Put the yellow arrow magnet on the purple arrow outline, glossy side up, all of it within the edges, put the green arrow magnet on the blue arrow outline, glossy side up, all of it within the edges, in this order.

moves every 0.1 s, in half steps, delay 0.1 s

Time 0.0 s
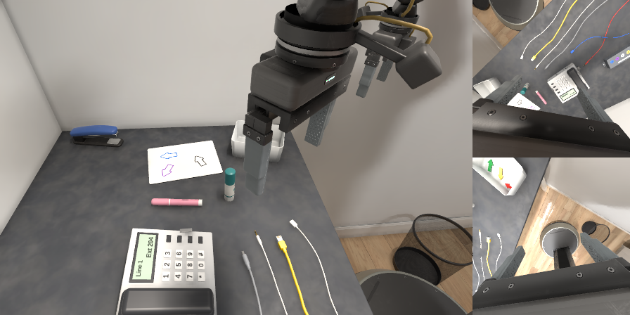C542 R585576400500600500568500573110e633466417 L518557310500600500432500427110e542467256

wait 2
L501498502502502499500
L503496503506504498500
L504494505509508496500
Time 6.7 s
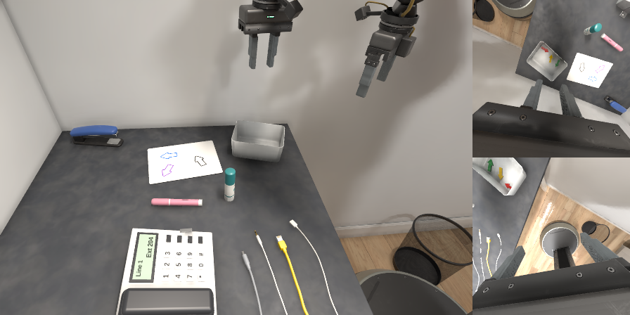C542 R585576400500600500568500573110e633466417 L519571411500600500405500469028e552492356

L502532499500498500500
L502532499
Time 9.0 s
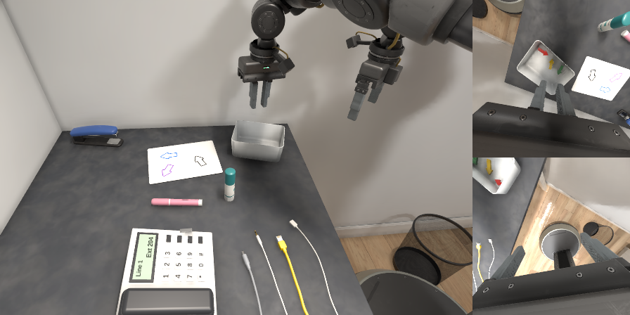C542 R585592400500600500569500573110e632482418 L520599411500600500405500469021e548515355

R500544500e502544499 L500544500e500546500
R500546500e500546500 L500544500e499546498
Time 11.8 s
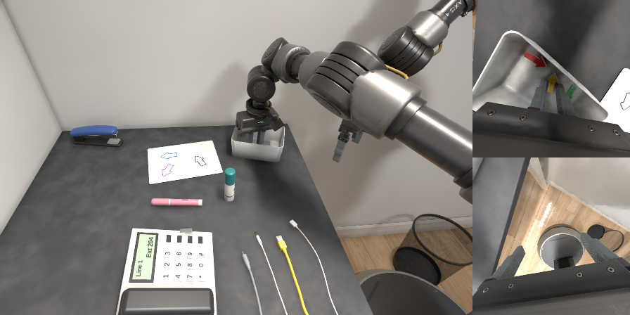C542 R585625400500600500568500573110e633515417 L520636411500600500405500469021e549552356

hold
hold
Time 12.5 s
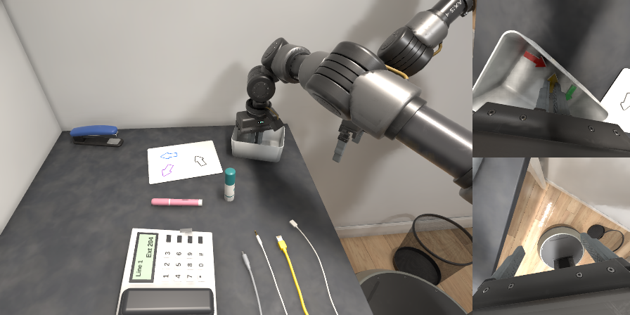C542 R585625400500600500568500573110e633515417 L520636411500600500405500470009e549552356

L507490523502564499500e523504521
L505502519500556500500e518514519
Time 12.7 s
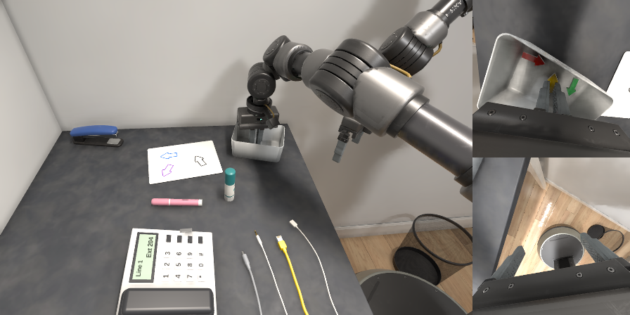C542 R585625400500600500568500573110e633515417 L521634413500600500400500491009e550551357

L505510513500536500500e512516515
L502510506501516502500
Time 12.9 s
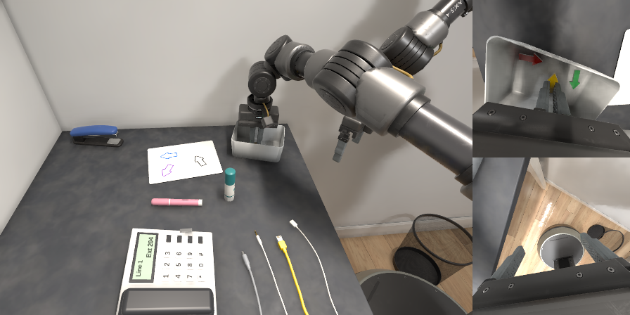C542 R585625400500600500568500573110e633515417 L521635415500600500400500509009e552553359

L501506502
hold
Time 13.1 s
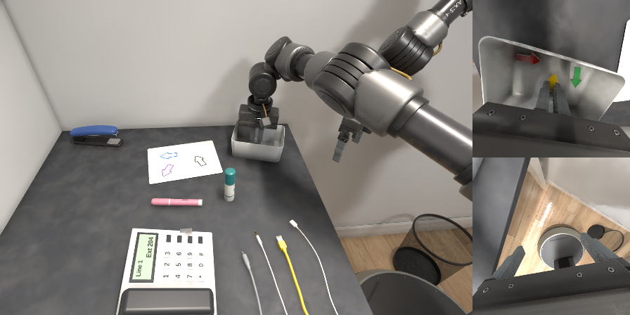C542 R585625400500600500569500573110e633515417 L522636416500600501401500513009e553554360

hold
hold
L500500500499500498512
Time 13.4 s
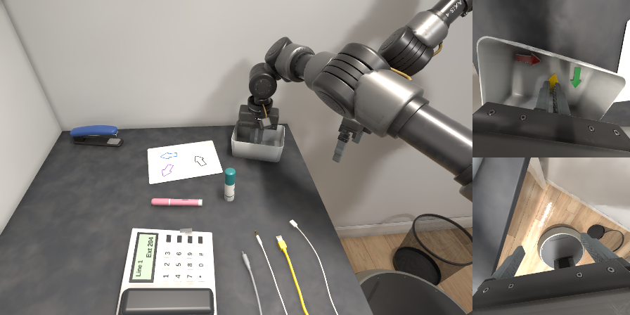C542 R585625400500600500568500573110e633515417 L522636416500600501401500512009e553554360

hold
L500500500500500500500
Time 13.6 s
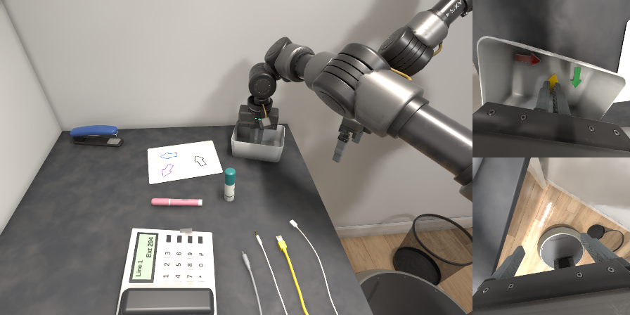C542 R585625400500600500568500573110e633515417 L521636416500600500401500513009e553554360

hold
hold
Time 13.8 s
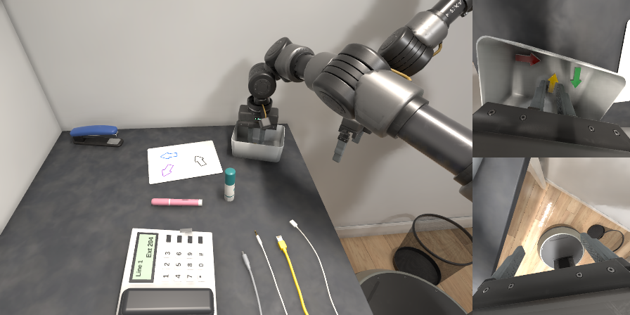C542 R585625400500600500568500573110e633515417 L522636416500600500401500513021e553554360

hold
L500494500501506502500
L499484498500518504500
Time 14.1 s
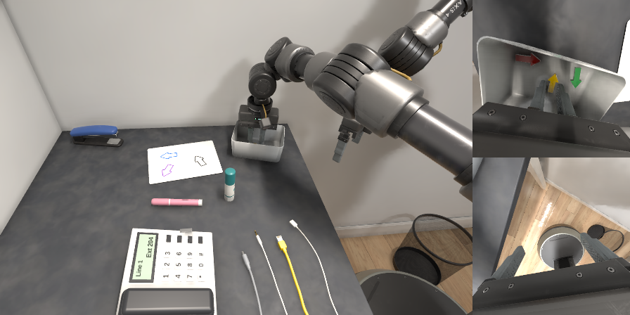C542 R585625400500600500568500573110e633515417 L522636416500600500401500513021e553554360

L499480498500540511500e494478489
L499482498498568518500e489472483
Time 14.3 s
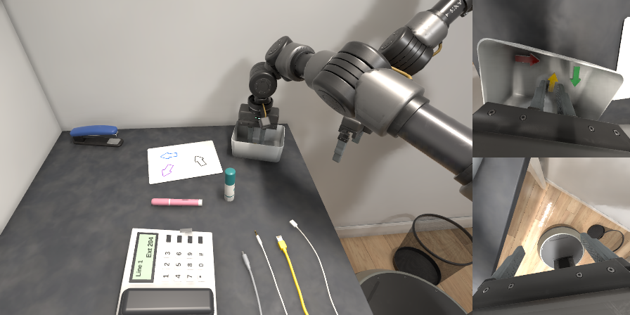C542 R585625400500600500568500573110e633515417 L521635415499600501402499517021e553553360

L499488498495590526500e488468479
L499490498491602527500e492468484
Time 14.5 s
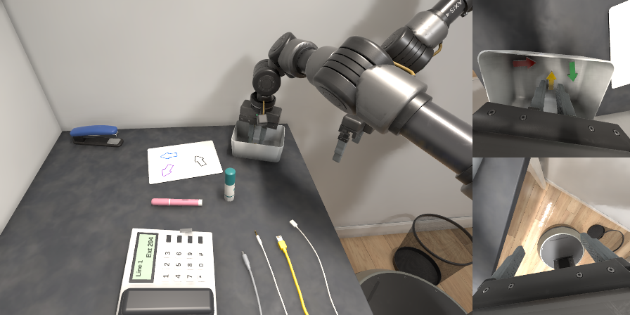C542 R585625400500600500568500573110e633515417 L521633415494600501407494537021e552550358

L499490498485602529527e495476487
L499490496482602530500e496478491
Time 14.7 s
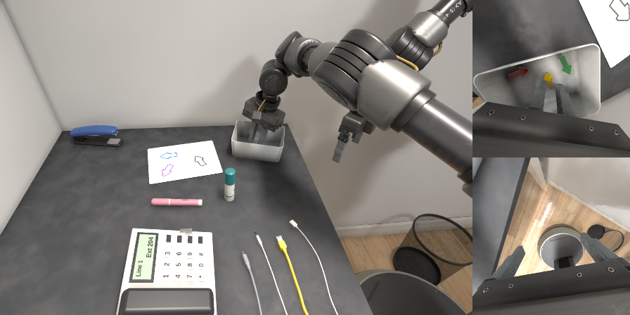C542 R585625400500600500568500573110e633515417 L521632415484599502426487566021e551547356

L499494496477598530500e499482492
L498496494474590527500
